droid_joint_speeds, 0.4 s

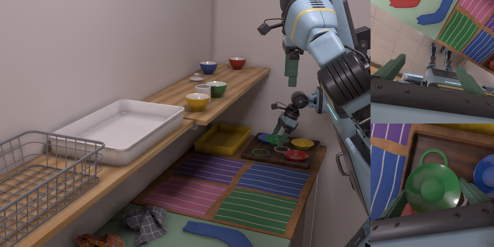R joints 137 130 -123 126 -106 64 -11, 274 -532 80, 42 8 -91, 17 -99 -1, 107. L joints 163 40 -86 101 -40 115 -106, 313 189 542, 0 0 -100, 0 -100 0, 110. Torso joints 447. Base. Camera 451 1475 842, 11 -94 -33, -99 -12 0

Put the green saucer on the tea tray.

[0.08, -0.24, -0.19, -0.13, -0.06, -0.12, 0.15, 0.07, 0.00, 0.00, 0.00, 0.00, 0.00, 0.00, 0.00, 0.00, 0.000, 0.000, 0.000, 0.000]
